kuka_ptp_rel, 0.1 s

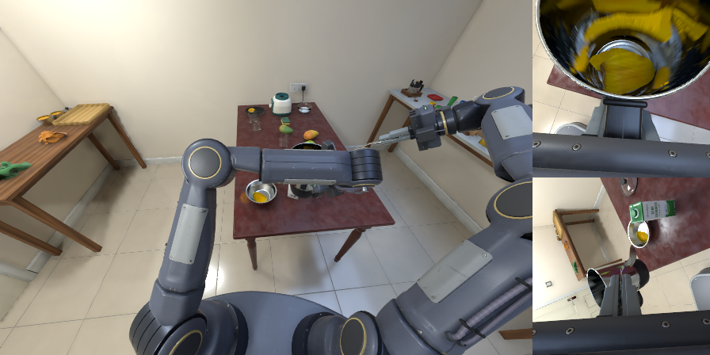R joints 21 28 0 50 33 94 3, 560 -320 1264, 28 74 -61, -24 -56 -79, 2. L joints -27 56 53 77 101 -98 105, 456 -123 1141, 50 21 -84, 38 -92 0, 27. Torso joints 568. Base. Head 6 46. Camera 54 2 1583, 69 7 -72, 10 -100 0

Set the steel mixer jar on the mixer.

R: GRIP(0.3)
L: GRIP(0.3)
SET_base({forward 2.4, left 13.7, turn_left -0.81})
